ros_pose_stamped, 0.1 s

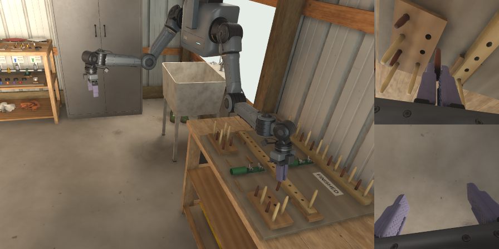R 595 -266 171, 0 0 -100, 0 100 0, 94. L 139 804 148, 2 26 -97, -100 6 0, 10. Base. Camera 985 1277 870, -50 -70 -50, -84 54 9
right_pose: {position: {x: 0.5954, y: -0.2658, z: 0.1705}, orientation: {x: 0.000, y: 1.000, z: 0.000, w: 0.000}}
right_gripper: {position: 0.0940}
left_pose: {position: {x: 0.1389, y: 0.8043, z: 0.1481}, orientation: {x: -0.680, y: 0.721, z: 0.089, w: 0.096}}
left_gripper: {position: 0.0097}
base: {forward: 0.0000, left: 0.0000, turn_left: 0.000}

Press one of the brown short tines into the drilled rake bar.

right_pose: {position: {x: 0.5950, y: -0.2659, z: 0.1704}, orientation: {x: 0.000, y: 1.000, z: 0.000, w: 0.000}}
left_pose: {position: {x: 0.0962, y: 0.8341, z: 0.1521}, orientation: {x: -0.680, y: 0.721, z: 0.089, w: 0.096}}
left_gripper: {position: 0.0001}
